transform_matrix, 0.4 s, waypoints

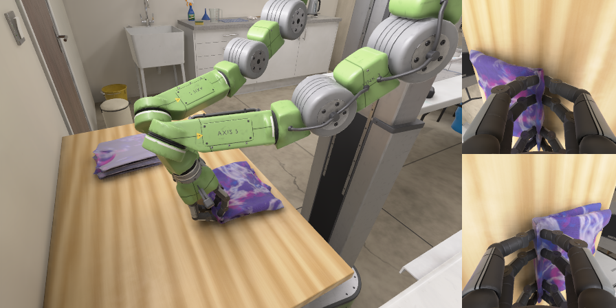R 440 -13 29, -36 -5 -93, -92 -13 37, 3, tips 19 -10 144, 18 9 145, -18 9 145, -18 -9 144. L 423 106 30, -36 -5 -93, 92 13 -36, 2, tips 18 11 144, 18 -7 144, -18 -9 145, -18 9 144. Base. Camera 534 549 518, -27 -78 -57, -95 32 1
right matrix: 0.137 -0.921 -0.364 0.440 -0.991 -0.126 -0.052 -0.013 0.002 0.368 -0.930 0.029; gripper: 0.003; thumb: 0.019 -0.010 0.144; index: 0.018 0.009 0.145; middle: -0.018 0.009 0.145; ring: -0.018 -0.009 0.144
left matrix: -0.135 0.922 -0.362 0.423 0.991 0.127 -0.045 0.106 0.004 -0.365 -0.931 0.030; gripper: 0.002; thumb: 0.018 0.011 0.144; index: 0.018 -0.007 0.144; middle: -0.018 -0.009 0.145; ring: -0.018 0.009 0.144
base: 0.000 0.000 0.000

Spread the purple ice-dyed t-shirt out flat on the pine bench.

right matrix: 0.141 -0.919 -0.367 0.437 -0.990 -0.129 -0.056 -0.013 0.004 0.372 -0.928 0.030; gripper: 0.000; thumb: 0.018 0.011 0.132; index: 0.018 -0.023 0.124; middle: -0.018 -0.023 0.124; ring: -0.018 0.023 0.124
left matrix: -0.135 0.924 -0.359 0.419 0.991 0.128 -0.044 0.105 0.005 -0.361 -0.932 0.031; gripper: 0.000; thumb: 0.018 -0.011 0.132; index: 0.018 0.024 0.124; middle: -0.018 0.024 0.124; ring: -0.018 -0.023 0.124
base: 0.040 0.005 0.000
